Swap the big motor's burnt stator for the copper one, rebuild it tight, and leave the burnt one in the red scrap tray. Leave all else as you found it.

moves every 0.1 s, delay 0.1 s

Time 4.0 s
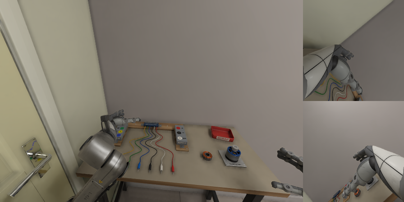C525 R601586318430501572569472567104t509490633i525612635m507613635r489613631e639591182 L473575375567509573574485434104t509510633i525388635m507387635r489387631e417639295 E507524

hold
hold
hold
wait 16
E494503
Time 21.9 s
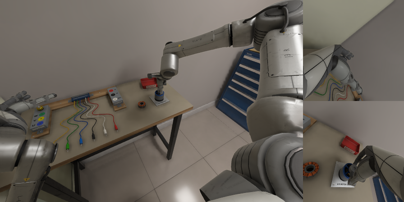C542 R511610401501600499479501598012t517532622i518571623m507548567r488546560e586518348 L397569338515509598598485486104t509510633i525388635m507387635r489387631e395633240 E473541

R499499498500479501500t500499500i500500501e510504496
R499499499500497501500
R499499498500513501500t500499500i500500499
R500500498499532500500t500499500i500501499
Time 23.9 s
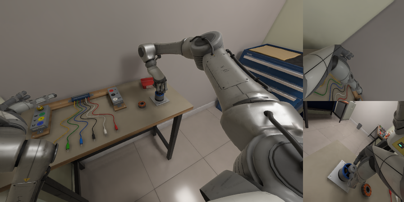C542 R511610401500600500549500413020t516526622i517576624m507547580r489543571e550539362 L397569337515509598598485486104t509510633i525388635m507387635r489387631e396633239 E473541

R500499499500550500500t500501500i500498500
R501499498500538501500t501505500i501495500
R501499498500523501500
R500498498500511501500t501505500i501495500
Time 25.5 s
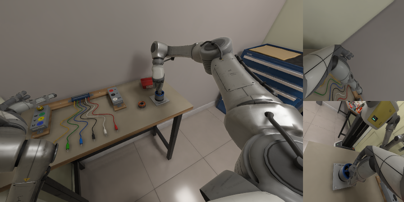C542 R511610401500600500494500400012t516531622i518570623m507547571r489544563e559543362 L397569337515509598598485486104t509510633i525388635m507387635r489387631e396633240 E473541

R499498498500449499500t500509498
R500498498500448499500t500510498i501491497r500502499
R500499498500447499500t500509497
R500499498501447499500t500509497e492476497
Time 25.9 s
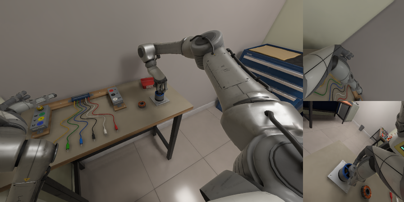C542 R511610401499600500562500421012t516531622i518569623m507548568r489546561e550538362 L397569337515509599598485486104t509510633i525388635m507387635r489387631e396633240 E473541

R500498498501448500500t500509498i501492497
R500498498500448500500t500509498
R500499499500447500500t500509498i501491497
R500498499500447500500t500509498
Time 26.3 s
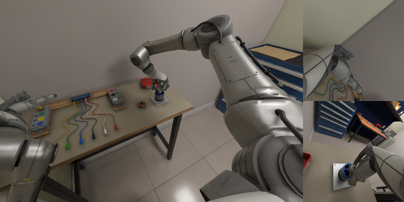C542 R511610401500600500600500499012t517531622i518570623m507548568r489547560e551528360 L397569337515509598598485486104t509510633i525388635m507387635r489387631e396633239 E473541

R500498498500448500500t500508498
R500499498500448500500t500508498i502491497e530483490
R500499499500448501500t500507498i502492497
R500499499500448501500t500507498i501493498
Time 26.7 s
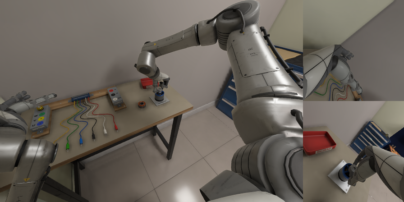C542 R511610401501600499570500571012t517531622i518570623m507548568r489547560e563519356 L397569337515509598598485486104t509510633i525388635m507387635r489387631e396633240 E473541

R500499499500448501500t500506498
R500499498500448501500t500506498e543499484
R500499498500448501500t499506498
R499499498500450501500t500505499i501495498
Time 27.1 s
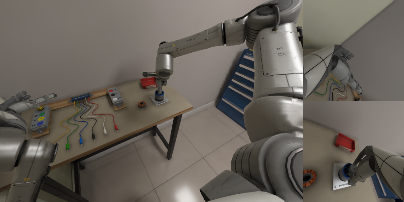C542 R511610401501600499498501600012t517531622i518570624m507548568r489547560e581517350 L397569338515509598598485486104t509510633i525388635m507387635r489387631e395633240 E473541

R499499498500462502500t500501500i500498500
R500499498500478502500t500499500i500499500
R500499499500497501500i500500499
R499499498499514501500t500499500i500500499
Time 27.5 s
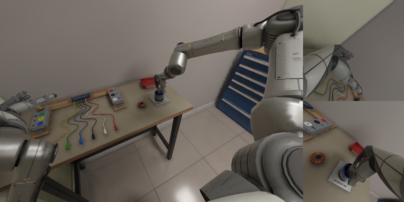C542 R511610401501600500453500588014t516530622i518572624m507548568r489547560e593520345 L397569338515509598598485486104t509510633i525388635m507387635r489387631e395633239 E473541

R499499498499532500500t500499500i500501500e477492510
R500499499500546500500t500497500i500503500
R500499499501552499500t499496500i499504500
R500499499501553499500i499504500e450498519
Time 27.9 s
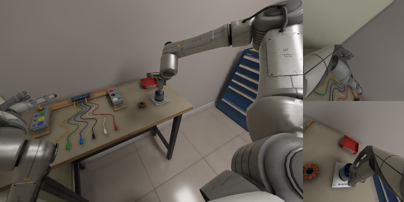C542 R511610401499600499503501600017t516528622i518574624m507548568r489547560e586518348 L397569338515509599598485486104t509510633i525388635m507387635r489387631e396633240 E473541

R499499499501554499500i500502500m500499504r500499503
R499498499500554499500t500499500m500499507r500499506
R500499498500553498500i500499500m500498508r500499506
R500499498500553498500m500500507r500499506
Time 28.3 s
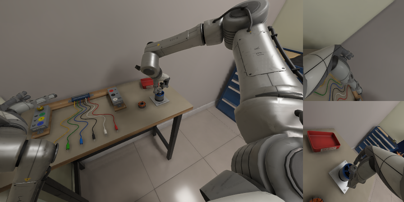C542 R511610401499600500574501568020t516526622i517577624m507547573r489546565e567518355 L397569338515509599598485487104t509510633i525388635m507387635r489387631e396633239 E473541

R499499498500554499500m500500505r500498505e463518510
R499499499500553499500
R499499499500553499500r500499502
R500499499500553500500m500500501
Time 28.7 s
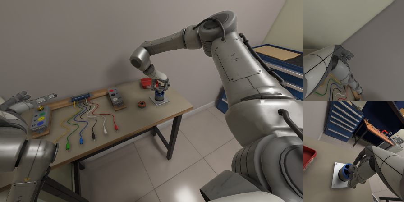C542 R511610401500600500600500494020t516526622i517576624m507547579r489544570e553525359 L397569337515509599598485487104t509510633i525388635m507387635r489387631e396633240 E473541

R500500499500552500500
R500500499500552500500
R501499499500552500500
R501499499500552500500
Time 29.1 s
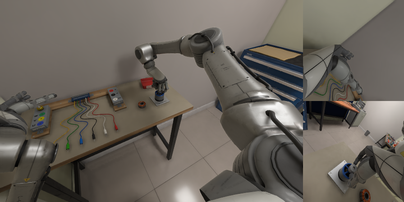C542 R511610401500600500565500424020t516526622i517576624m507547580r489543571e549536362 L397569337515509598598485486104t509510633i525388635m507387635r489387631e396633239 E473541

R501500499500552501500
R501499499501550501500t500502500i500498500e524511500
R501499499500538501500t501505500i501495500
R500498499500524501500
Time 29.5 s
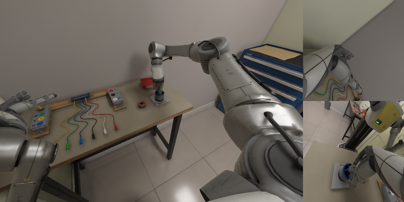C542 R511610401501600500503500400019t516526622i517576624m507547580r489543571e557543362 L397569337515509598598485486104t509510633i525388635m507387635r489387631e396633239 E473541

R500499498500512501500t501505500i501495500
R500499498500502500500t500502499i500498499
R500499498500492500500t500507498i500494497m500500497r500500497
R500499498500483500500t501511497i502491496
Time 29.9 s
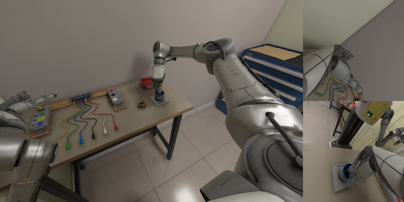C542 R511610401501600500483500401013t516530622i518571623m507547580r489543571e561544361 L397569337515509598598485486104t509510633i525388635m507387635r489387631e396633239 E473541

R500499498500468500500t501511497i502491496m500500496r500500497
R500498498501455500500t501512497i502490496m500500497r500500497
R500498498501449500500t501511497i501490497m500500497r500500497
R500498498500447500500t500511498m500500497r500500497
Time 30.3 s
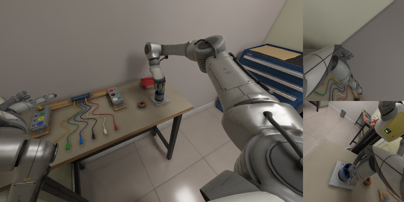C542 R511610401500600500526500404011t517531622i519570622m507547576r489544567e553542362 L397569337515509598598485486104t509510633i525388635m507387635r489387631e396633239 E473541

R500498498500447499500t500511497m500500497r500501497e484479498
R500498498500447499500t501511497m500500497r500501497
R500498498500447499500t501510497m500500497r500501497
R501498498500448500500t500509498i501491497m500500497r500501498
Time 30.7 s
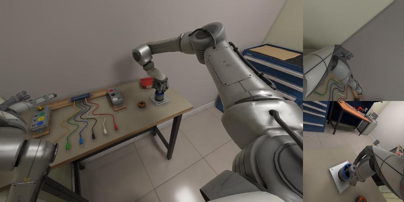C542 R511610401500600499592500461011t517531622i518570623m507547571r489544563e549533361 L397569337515509598598485486104t509510633i525388635m507387635r489387631e396633240 E473541

R501498498501448500500t500509498m500501497r500501498
R501498499501447500500t500508498i501492497r500502499
R500498499500447500500t500508497m500501499e524481492
R500499498500448500500t500507498i501493498
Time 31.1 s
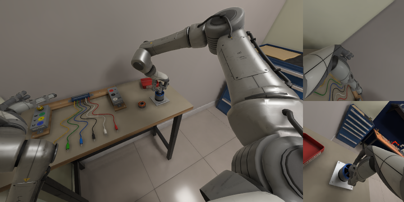C542 R512610401500600500592500538012t516531622i518570623m507548568r489546560e557523358 L397569337515508598598485486104t509510633i525388635m507387635r489387631e396633240 E473541

R500499498500448501500t500507498
R500498499500447501500t500507498i501492497
R500498499500447501500t500507498e543495485
R500499498500448501500t500507498
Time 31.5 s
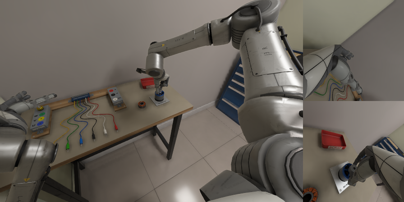C542 R511610401501600499537500593012t517531622i518570623m507548568r489547560e572518354 L397569337515509598598485486104t509510633i525388635m507387635r489387631e396633239 E473541

R499499498500448501500t500508498
R500499498499450501500t500506499i501494498
R500498498500462502500t500502500i500498500
R499498498500476502500t500499500i500499500e513505494
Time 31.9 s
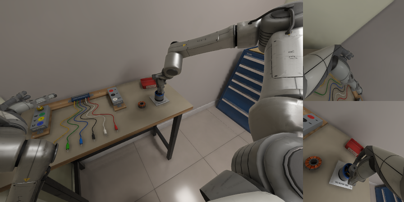C542 R511610401502600500464501593012t517532622i518571623m507548568r489547560e590519347 L397569338515509598598485486104t509510633i525388635m507387635r489387631e395633239 E473541

R499499499500489502500t500499500i500500499
R499499499t500499500
Rt500499500i500501500
Rt500497499i500503500
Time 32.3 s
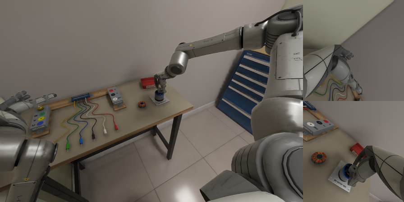C542 R511609401500600500450500586014t516530622i518572623m507548568r489547560e594520345 L397569338515509598598485486104t509510633i525388635m507387635r489387631e395633240 E473541

Rt499495499i499504500
Rt499497500m500500501
R500499499500501500500m500499506r500498505
R500499498500508500500r500497507
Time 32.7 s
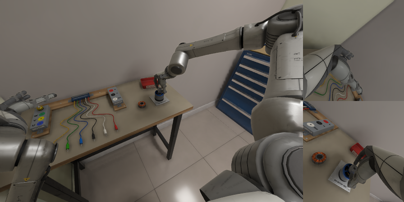C542 R511609401500600500450500587020t516526622i517576623m507548569r489547561e594520345 L397569338515509598598485486104t509510633i525388635m507387635r489387631e395633240 E473541

R499499498500517500500m500500507r500497507
R499499498500531499500t500499500m500500506r500499506
R499499499500545499500m500500505e464492516
R498498499501552499500
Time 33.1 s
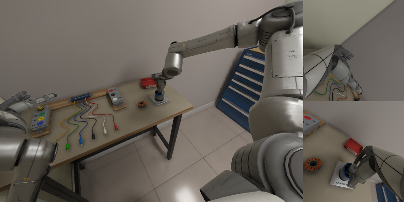C542 R511610401500600499484501599020t516525622i517576623m507547578r489543570e590518347 L397569338515509599598485486104t509510633i525388635m507387635r489387631e395633240 E473541

R499498499501553499500m500500502r500500501
R500499498500553499500
R500499498500553498500e450506516
R499499498500553498500
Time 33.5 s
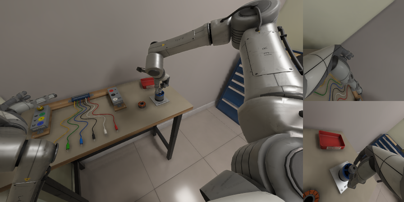C542 R512610401498600500559501581021t515525622i517576623m507547580r489544571e572518354 L397569338515509599598485487104t509510633i525388635m507387635r489387631e396633240 E473541

R498499498500553499500
R499499498500552499500
R500500499499552499500
R500500499499553500500
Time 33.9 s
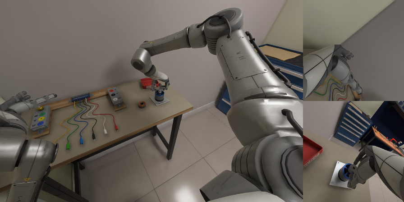C542 R511609401500600500599500514021t515525622i517576623m507547580r489544571e556523359 L397569337515509599598485487104t509510633i525388635m507387635r489387631e396633240 E473541

R499500499500552500500e480524506
R500499499500552499500
R500499499500552500500
R500500499500552501500
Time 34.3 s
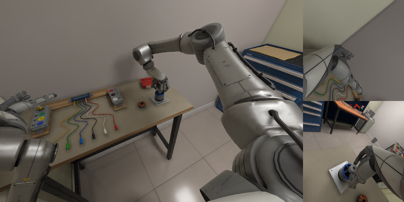C542 R511609401500600500579500438021t515525622i517576623m507547580r489544571e549533361 L397569337515509598598485486104t509510633i525388635m507387635r489387631e396633240 E473541

R501500499500552500500
R501499499500552500500
R501499499501549501500t500502500i500499500
R501499499500537501500t501505500i501496500
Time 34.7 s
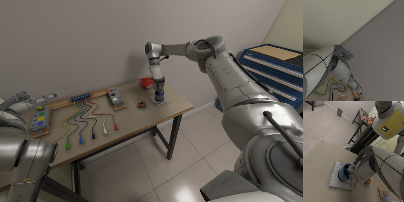C542 R511609401501600500512500401021t515525622i517576623m507547580r489544571e554542362 L397569337515509598598485486104t509510633i525388635m507387635r489387631e396633239 E473541

R501499499500523501500
R500500499500511501500t501505500i501496500e507500498
R499499499t500501500i499500500
R499498498501493500500t500503499i500497499m500500499r500500499
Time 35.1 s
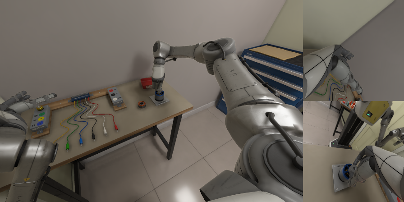C542 R511609401500600499481499402014t516530622i518572623m507547580r489544571e561544361 L397569337515509598598485486104t509510633i525388635m507387635r489387631e395633240 E473541

R500499498501483500500t501507498i501494498m500500496r500500497
R500499498500468500500t501511497i502490496
R499499498500454500500t500510497m500500496r500500497
R499498497500448500500t501511497i502490497m500500497r500500497
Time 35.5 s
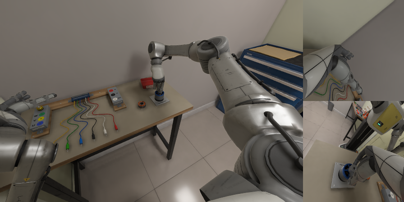C542 R511610401500600500508500400011t517531622i518570622m507547577r489544569e556543362 L397569337515509598598485486104t509510633i525388635m507387635r489387631e395633240 E473541

R500498497500447499500t500511497i501490497m500500497r500500497
R500498498500447499500t501511497m500500497r500501497
R500498498501447499500t501511497m500500497r500501497
R500498498501447500500t501511497m500500497r500501497e502474495
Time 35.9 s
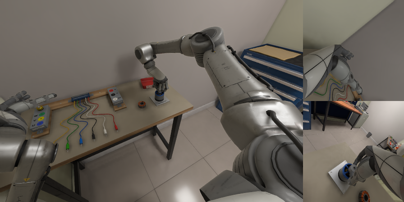C542 R511610401499600499576500435011t517532622i518570623m507547573r489544565e549536362 L397569337515509599598485486104t509510633i525388635m507387635r489387631e396633240 E473541

R500498498500447500500t501510498m500500497r500501497
R500498498500447499500t501510498m500500497
R500498498500447500500t501510498i502491497m500501498r500501498
R501498498500447500500t500509497r500501499
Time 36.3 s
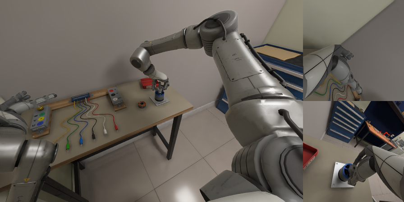C542 R511610401500600500600500509011t517532622i518570623m507547569r489545561e553525359 L397569337515509598598485486104t509510633i525388635m507387635r489387631e396633239 E473541

R501499499501447500500t500508497i501492497m500501499
R500499499501447500500t500507498i500493498e535487489
R500498499500447501500t500507498
R500498499500447501500t500508498i501492497
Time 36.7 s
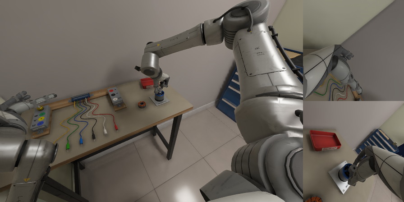C542 R511610401501600500555500583012t517532622i518570623m507549568r489546560e567518355 L397569337515508598598485486104t509510633i525388635m507387635r489387631e396633240 E473541

R500499498500447501500t500508498
R500499498500447501500e542503483
R500499498500450501500t500505498i501495498
R499498498500462501500t500502500i500498500
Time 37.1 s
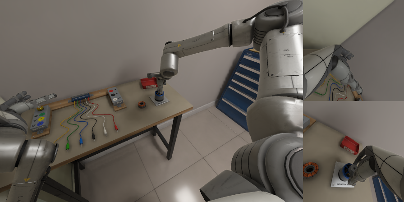C542 R511610401501600499480501598011t517532622i518570623m507549568r489546560e586518348 L397569338515509598598485486104t509510633i525388635m507387635r489387631e395633239 E473541

R499498498500477502500t500499500i500500501
R499499499500496502500i500501500
R499499498500513501500t500499500
R499499498500531500500t500499500
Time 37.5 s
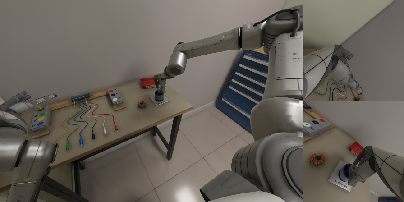C542 R511610401500600499458501591014t516530622i518572623m507549568r489546560e593520345 L397569338515509598598485486104t509510633i525388635m507387635r489387631e395633239 E473541

R500499498500545500500t500497500i500502500e464493515
R500499499501552499500t499496500i499504500
R500498499501553499500i499504500
R499499499501553499500m500499503r500499502e449502518
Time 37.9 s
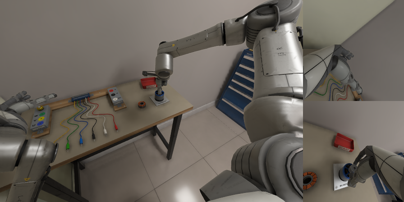C542 R511609401499600499523501597019t516527622i517575623m507549568r489546560e582517350 L397569338515509599598485487104t509510633i525388635m507387635r489387631e396633240 E473541

R499499498500553498500t500498500i500501500m500499506r500499506
R499498498500553498500i500499500m500500506r500497507
R500499498500553499500i500499500m500500507r500498507
R500499499500553499500m500500506r500499505
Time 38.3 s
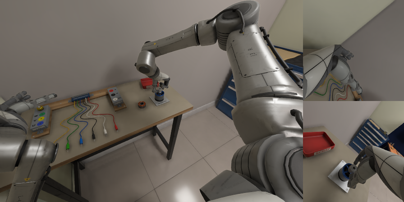C542 R511609401499600500586501552021t516525622i517576623m507548574r489544567e563519356 L397569338515509599598485487104t509510633i525388635m507387635r489387631e396633240 E473541

R500499499500553499500m500499505
R499499499500553499500r500500502e473524508
R499500499500553500500
R500500499500552500500
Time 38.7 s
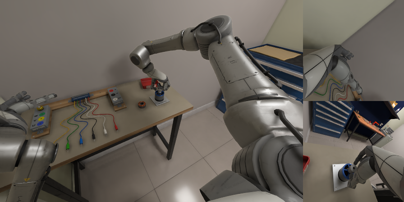C542 R511609401500600500596500474020t515525622i517576623m507547579r489543571e551528360 L397569337515509599598485487104t509510633i525388635m507387635r489387631e396633239 E473541

R500499499500551500500
R501499499500552500500
R501500499500552501500
R501500499500552501500e517517501
